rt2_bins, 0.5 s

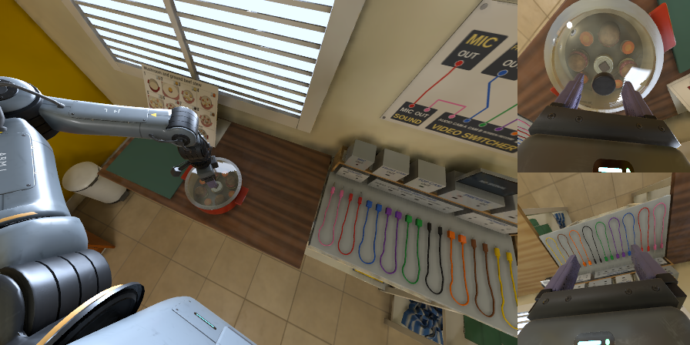R 413 -491 1196, 0 0 -100, 0 100 0, 94. L 376 336 929, 0 0 -100, 66 75 0, 70. Base. Head 29 64. Camera 214 30 1557, 38 21 -90, 48 -88 0

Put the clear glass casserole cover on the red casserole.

0 128 128 128 128 128 128 0 128 143 188 128 128 128 66 128 128 128 128 128
